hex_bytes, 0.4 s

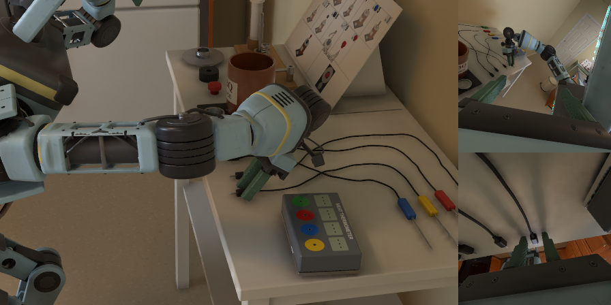R 58 848 1249, -54 83 -13, 23 0 -97, 30. L -231 554 1549, 45 31 -84, -75 -38 -55, 110. Camera 864, 1 52 85, 100 -3 0

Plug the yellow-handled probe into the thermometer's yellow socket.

7DA7FB7C0800800800FFF8008007FF800800800000
